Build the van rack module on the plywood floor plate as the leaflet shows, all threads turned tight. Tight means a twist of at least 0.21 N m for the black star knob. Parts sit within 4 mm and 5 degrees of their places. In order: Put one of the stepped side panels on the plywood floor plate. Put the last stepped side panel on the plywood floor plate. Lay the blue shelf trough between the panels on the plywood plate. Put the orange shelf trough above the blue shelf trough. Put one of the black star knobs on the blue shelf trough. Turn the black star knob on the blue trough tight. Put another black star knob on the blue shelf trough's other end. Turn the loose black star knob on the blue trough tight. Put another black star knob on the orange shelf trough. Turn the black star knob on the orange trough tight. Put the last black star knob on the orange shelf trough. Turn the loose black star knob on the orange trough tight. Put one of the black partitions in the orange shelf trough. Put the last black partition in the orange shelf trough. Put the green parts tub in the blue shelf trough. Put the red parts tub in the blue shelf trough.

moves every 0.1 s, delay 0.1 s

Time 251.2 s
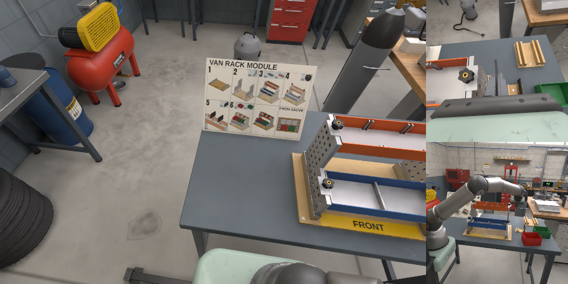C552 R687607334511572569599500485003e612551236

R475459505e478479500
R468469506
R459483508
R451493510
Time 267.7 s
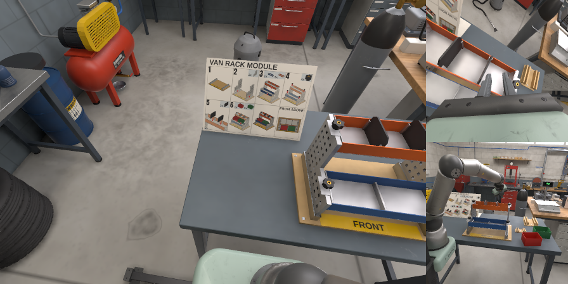C552 R651592334512574566584457534024e586532227

R517500497493476477500
R519501496493475476500
R521501495492474475500
R524502495491473473500
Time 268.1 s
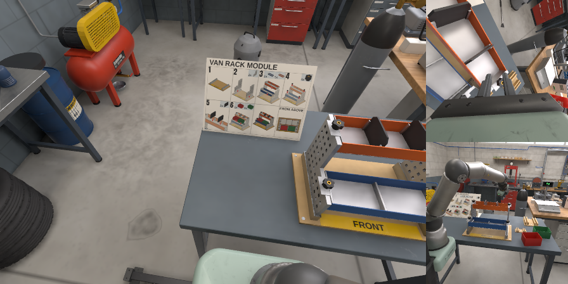C552 R659592332515577563546439564024e592536226

R525503496490472473500
R527504495489471473500
R529506493487471472500
R530507493486470472500
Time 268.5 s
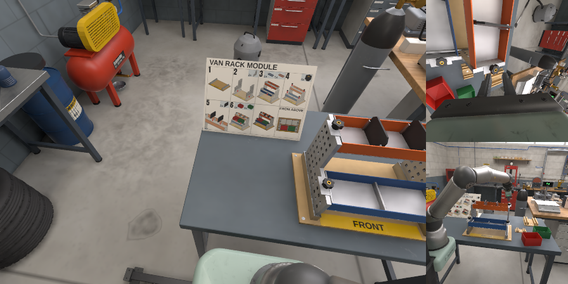C552 R670594330520579558487444582024e600542225

R531507493485470473500
R532509492484471473500
R532510492483471473500
R533511491482470474500
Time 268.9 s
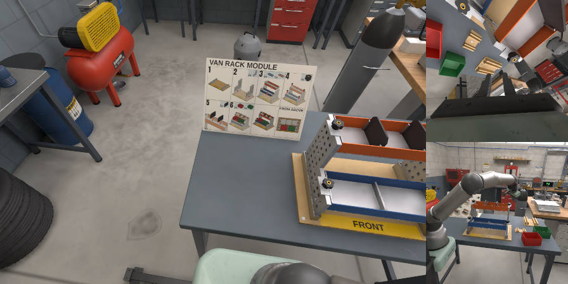C552 R684597326530582550434480573024e608549227

R535512490480471476500e518519506
R534513490479472477500e518520507
R533514490478472478500e516519508
R532515489478473479500e515519508
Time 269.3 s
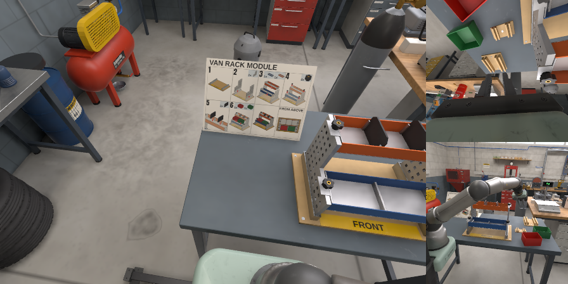C552 R699603322539583540410526535024e616557230

R532516488477474481500e514518509
R531516488476475483500e513518510
R529516489476476484500e512518510
R527517488476477486500e511518509
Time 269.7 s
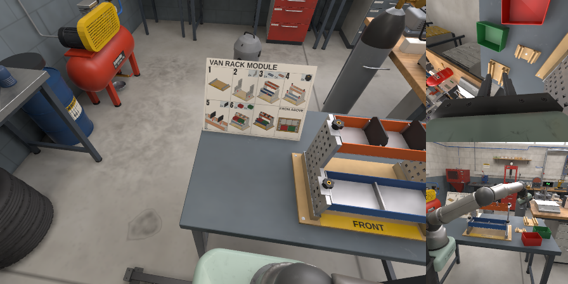C552 R713610316549583527417554485024e622566234

R525516488475478488500e510517510
R524516489475480489500e510517511
R522515490476481490500e509516511
R520515489477482492500e507515509
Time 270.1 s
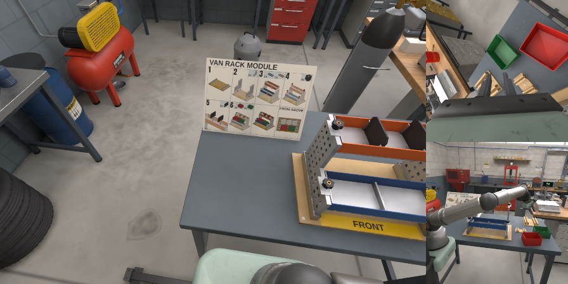C552 R724617311556582513439552440024e627574238

R517514490479483494500e507515508
R516513490480485495500e506514508
R514512491481486496500e505512508
R512511492482488497500e505512508
